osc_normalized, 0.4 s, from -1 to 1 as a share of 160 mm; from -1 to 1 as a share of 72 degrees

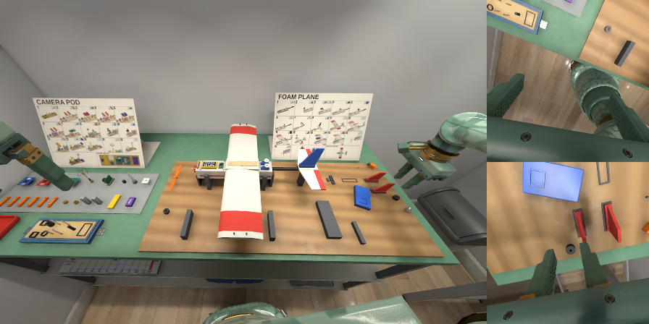R 409 -599 120, 1 0 -100, 99 -16 1, 32. L 365 341 330, 0 0 -100, 0 -100 0, 110. Base. Head -8 46. Camera 149 -11 565, 69 -10 -72, -14 -99 0

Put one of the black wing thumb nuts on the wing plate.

[-0.041, -0.145, -0.072, 0.000, 0.000, 0.000, 0.42, 0.000, 0.000, 0.000, 0.000, 0.000, 0.000, -1.00, 0.000, 0.000, 0.000, 0.000, 0.000]
